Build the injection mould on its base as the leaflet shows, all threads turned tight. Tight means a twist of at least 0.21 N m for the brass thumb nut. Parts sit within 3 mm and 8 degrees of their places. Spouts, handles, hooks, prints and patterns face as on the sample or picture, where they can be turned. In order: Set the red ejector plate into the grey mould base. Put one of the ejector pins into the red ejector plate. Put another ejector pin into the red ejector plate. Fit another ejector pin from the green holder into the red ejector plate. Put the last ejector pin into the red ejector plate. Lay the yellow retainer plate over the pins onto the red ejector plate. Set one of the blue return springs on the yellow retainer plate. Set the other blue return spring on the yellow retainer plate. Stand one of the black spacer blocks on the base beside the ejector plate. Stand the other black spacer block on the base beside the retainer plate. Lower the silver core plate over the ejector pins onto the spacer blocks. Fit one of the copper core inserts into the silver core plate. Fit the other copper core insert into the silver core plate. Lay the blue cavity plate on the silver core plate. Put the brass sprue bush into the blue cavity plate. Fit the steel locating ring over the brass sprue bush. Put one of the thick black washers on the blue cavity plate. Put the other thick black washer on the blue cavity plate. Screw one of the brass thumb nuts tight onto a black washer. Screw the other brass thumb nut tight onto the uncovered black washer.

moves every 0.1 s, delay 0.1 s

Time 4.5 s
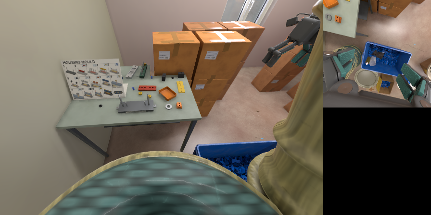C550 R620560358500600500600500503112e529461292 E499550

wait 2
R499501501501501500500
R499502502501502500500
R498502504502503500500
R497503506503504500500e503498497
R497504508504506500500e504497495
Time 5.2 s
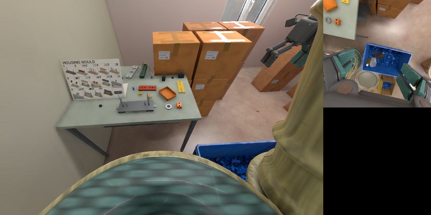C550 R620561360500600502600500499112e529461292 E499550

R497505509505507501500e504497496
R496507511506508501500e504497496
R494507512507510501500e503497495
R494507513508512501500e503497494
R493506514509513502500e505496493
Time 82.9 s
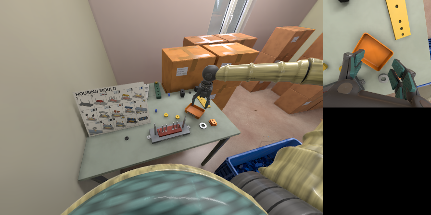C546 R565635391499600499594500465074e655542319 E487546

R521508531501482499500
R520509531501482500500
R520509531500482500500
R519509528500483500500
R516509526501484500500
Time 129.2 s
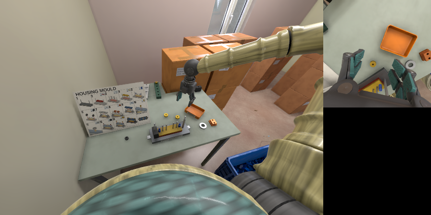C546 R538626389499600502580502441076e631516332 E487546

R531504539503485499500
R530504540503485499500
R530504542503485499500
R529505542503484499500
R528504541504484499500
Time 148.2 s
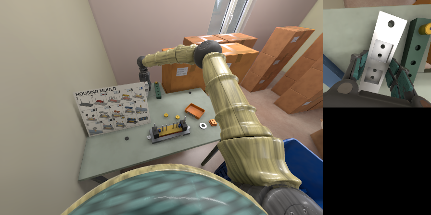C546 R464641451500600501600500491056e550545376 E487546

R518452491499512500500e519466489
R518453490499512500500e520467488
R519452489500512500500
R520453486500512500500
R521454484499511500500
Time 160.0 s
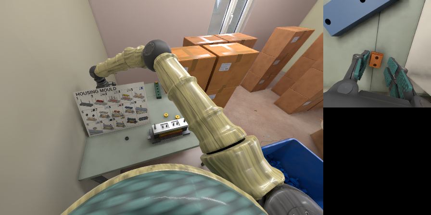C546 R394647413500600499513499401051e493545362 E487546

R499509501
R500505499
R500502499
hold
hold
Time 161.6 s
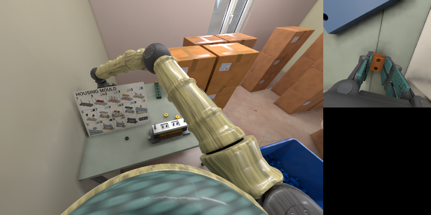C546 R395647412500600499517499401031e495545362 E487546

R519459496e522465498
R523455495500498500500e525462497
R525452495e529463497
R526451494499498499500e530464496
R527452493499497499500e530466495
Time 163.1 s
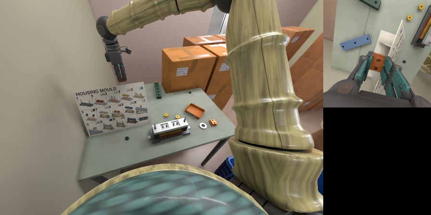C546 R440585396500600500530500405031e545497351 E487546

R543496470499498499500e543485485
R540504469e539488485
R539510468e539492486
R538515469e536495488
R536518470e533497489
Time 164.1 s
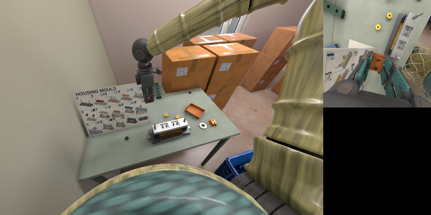C546 R481599363499600500530500405031e585489338 E487546

R530528472500502499500
R528528473
R527528474499501500500
R524525478e510501496
R518521483e505500497
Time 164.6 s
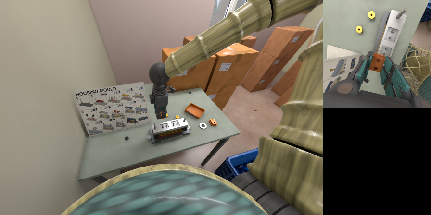C546 R497616348500600499528499404031e596491335 E487546

R512516488e502502501
R507513493e500503503
R503509497e498502503
R500505499e498501502
Re499500501
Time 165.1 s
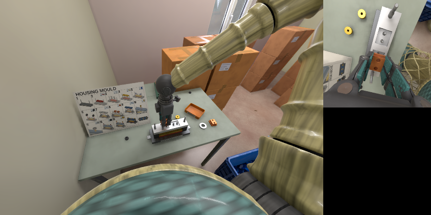C546 R502624344500600499528499404031e596492336 E487546

hold
R500499500
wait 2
R500501499
R501504500499500501500
R501505500498500502500
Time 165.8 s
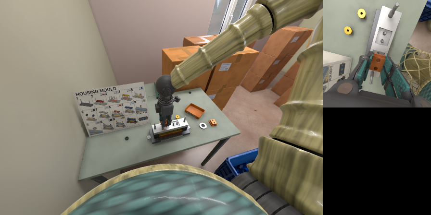C546 R502624344500600499528499404031e596492336 E487546

R500506500498500502500
R500506500498500502500
R499506500498500501500
R500505500
R500505499
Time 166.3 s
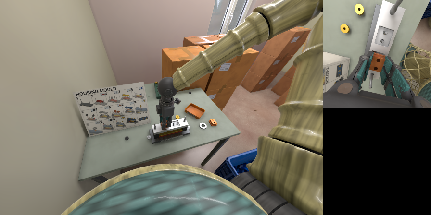C546 R502628344497600495528496404031e598496339 E487546

R499503499
R500502500
R501502502
R502501502
R501501502
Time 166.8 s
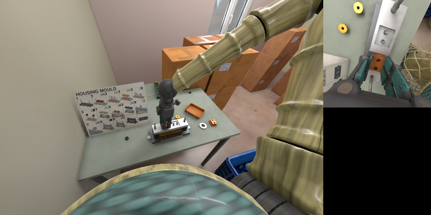C546 R503630344497600495528496404031e598497340 E487546

R500502500502500499500
R499503499503500498500
R499505498504500497500
R500505498
R500505498501500499500
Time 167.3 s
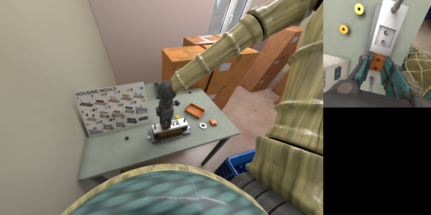C546 R502632344499600499528500404031e593494340 E487546

hold
R500503499
hold
hold
R500503499
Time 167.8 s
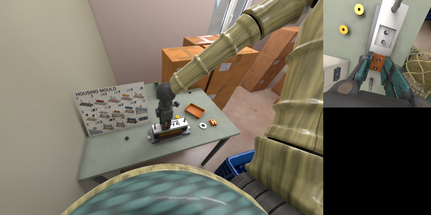C546 R502632344500600500528500404031e592494340 E487546

R500505499
R500508499
R500511499
R500513499
R500514499
hold
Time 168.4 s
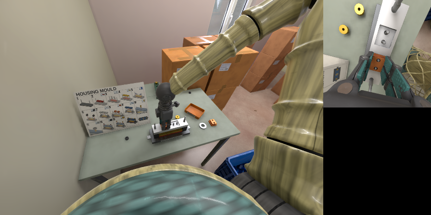C546 R502633344500600500528500404031e591495341 E487546

hold
R500511499
R500507499
R500504499
R500502499500500500516
R500501499
hold
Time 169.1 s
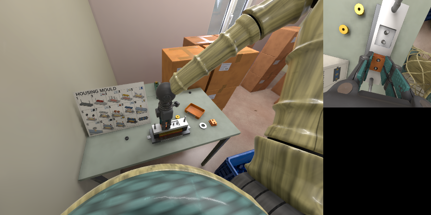C546 R502632344500600500528500404031e592494340 E487546

hold
R500499500
R501496500
R502492501500502500504
R504488504500505500500
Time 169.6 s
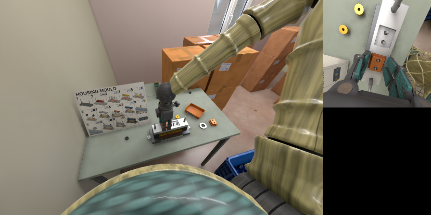C546 R502632344500600500528500404047e592494340 E487546

R506484508500509500500
R509483511500513500500
R513484514500516499500
R514486517500517499500
R515488518500518500500
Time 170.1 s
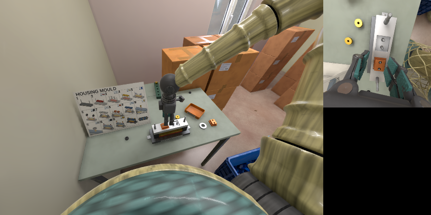C546 R507624349500600500508500400051e600492334 E487546

R516491518500519500500
R517493518500518499500
R518495517500518499500
R519497517501517500500
R521499515501517500500e509497489
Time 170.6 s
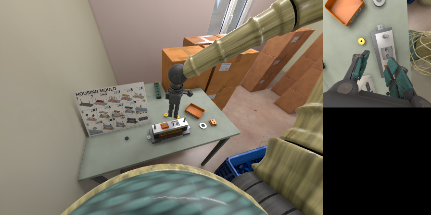C546 R516619359500600499473499404051e609491327 E487546

R524502514500517499500
R528504513500518499500
R532506511500518499500
R537509508501518500500
R539511505501517500500
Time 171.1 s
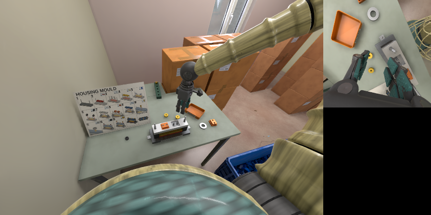C546 R531620367500600499443499418051e617492321 E487546

R540513502500517499500
R541514500500517499500
R542514499500517499500e518503482
R543515497500517499500e516502481
R545516496500517499500
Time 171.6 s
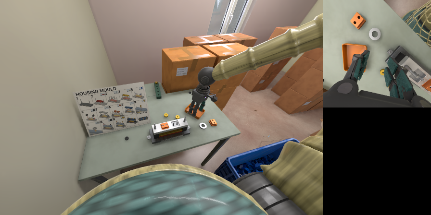C546 R556628368499600499417499444051e631496310 E487546

R546517495501517499500
R545517495501516499500
R541515495500515499500
R533513496500513499500
R525512497500510499500
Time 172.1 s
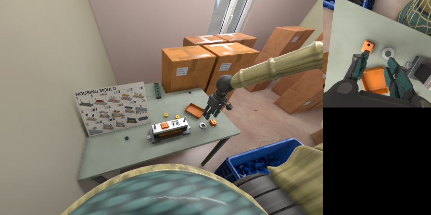C546 R580637366499600500404499472051e641499300 E487546

R517511498500506499500
R510509498500503499500
R504507499500502499500
R501505499
R500502500
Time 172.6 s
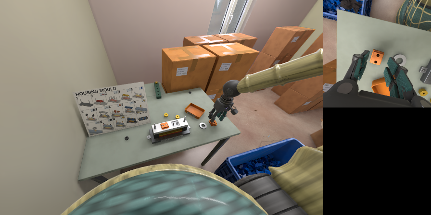C546 R587642365500600500402500481051e642500300 E487546

R499500500
hold
hold
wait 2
R500502500
R500505500
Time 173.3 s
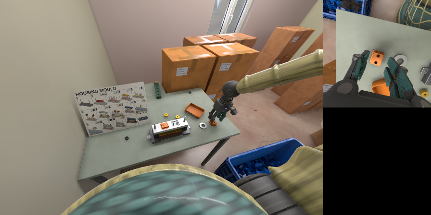C546 R587643365500600500402500480051e641500301 E487546

R500509500500501500500
R499512500
R499513500
R500512500
R500509500
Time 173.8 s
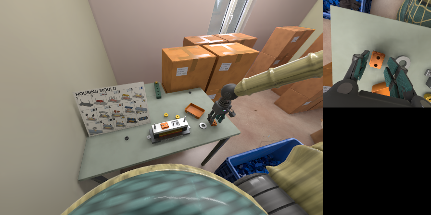C546 R587648365500600500402500481051e641502305 E487546

R500504500
R499501499
R499500499
hold
hold
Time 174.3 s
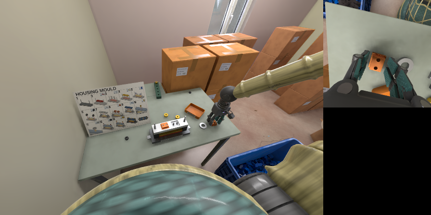C546 R587651365500600500402500481051e641503307 E487546

R500500500500500500471
hold
R499499500
hold
hold
hold
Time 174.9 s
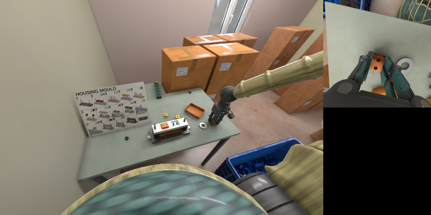C546 R587651365500600500402500481031e641503307 E487546

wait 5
R499498499
hold
hold
hold
R499496501
R498493501500498500500
R495488502500495500500
R492483504500492500500
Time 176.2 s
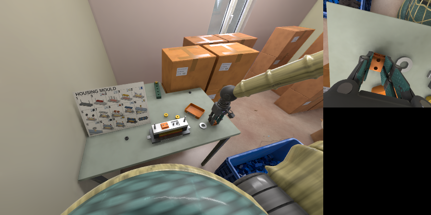C546 R586650365500600500402500480031e641502306 E487546

R489480507500487500500
R486481507500484500500
R485483507500483500500
R485484507500483500500
R486485507500484500500
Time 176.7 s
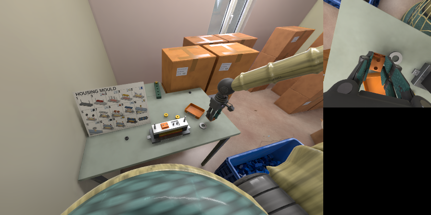C546 R580640368500600500410500457031e641502304 E487546

R488485507500484500500
R490484506500483500500
R490483505500483500500
R490483504500484500500
R489482503500484500500
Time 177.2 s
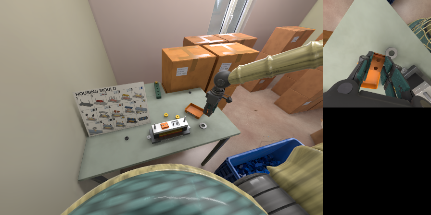C546 R573631372501600500430500428031e642503304 E487546

R487482500500483501500
R485482498500483501500
R481482496500483500500
R477483493500483500500
R473484490500483500500
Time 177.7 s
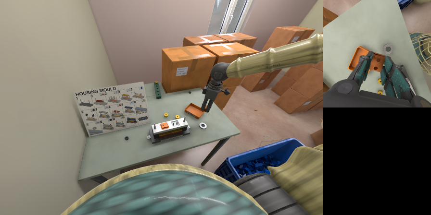C546 R566623372500600500454500411031e643503303 E487546

R469485488500483500500
R466486486500483500500
R464487483499482500500
R461489482499482501500
R459493481500483501500
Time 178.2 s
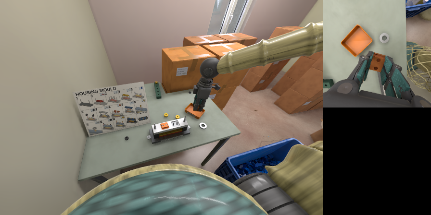C546 R549615365501600500486500401031e637499307 E487546

R459497480500483501500
R460501480500485501500
R463506481499487501500e470489521
R467510482499488501500e469491522
R474513485500491501500e475496519
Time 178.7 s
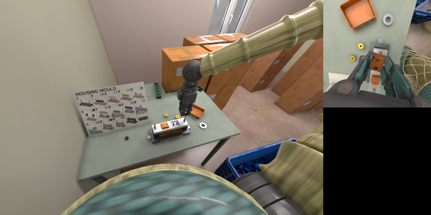C546 R528615354501600500516500401031e622492317 E487546

R482514488500494501500
R489513492500496501500
R493511496
R497508498
R499504499500500500500
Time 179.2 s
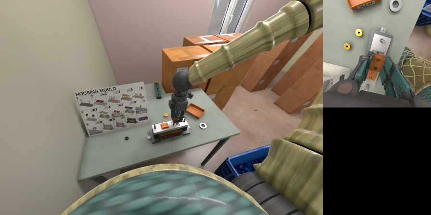C546 R518623348500600500528500404031e611491326 E487546

hold
R500500500
hold
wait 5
R500500500
hold
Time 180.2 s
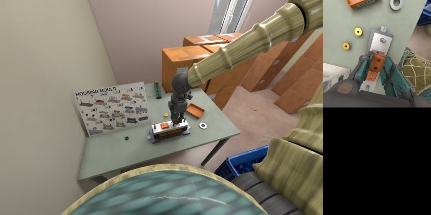C546 R518624348500600500528500404031e611492326 E487546

hold
hold
R499501500499500500500
R499503501498500501500
R499505501498500502500
R500505501498500502500
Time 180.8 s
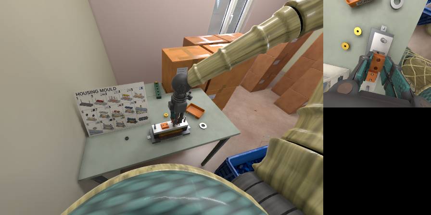C546 R518625349499600498527498404031e611493328 E487546

R500505500498500502500
R500506499498500501500
R500506499
R499505500
R499503500
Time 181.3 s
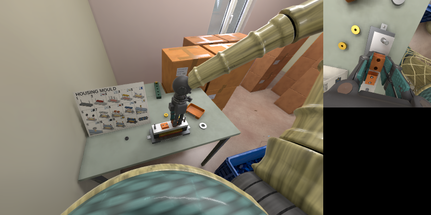C546 R518629349497600495528496404031e612497331 E487546

R500502500
R501501501
R501501502
R501501502
R500501500501500499500
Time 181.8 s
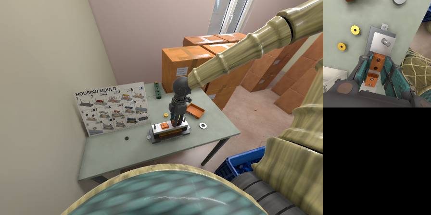C546 R519630349497600495528496404031e612497331 E487546

R499503499503500498500
R498504498504500497500
R498505498503500498500
R499504498
R500503499
